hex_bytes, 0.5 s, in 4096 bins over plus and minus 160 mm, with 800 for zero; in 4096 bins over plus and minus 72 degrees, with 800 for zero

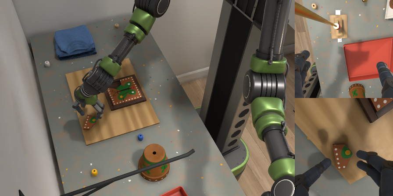R -234 1100 814, 1 100 0, 98 -1 -18, 50, tips 0 -34 146, 12 33 147, -12 33 147. L 243 906 268, -2 100 0, -98 -2 -22, 126, tips 0 75 145, 12 -74 147, -12 -74 147. Base. Camera 1164, 0 77 63, 100 0 0

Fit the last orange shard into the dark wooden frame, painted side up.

7E57FC7FC7FD7FA7D19A7800800800800800800800800800800800800800800800000800800800800800800800800800800800800
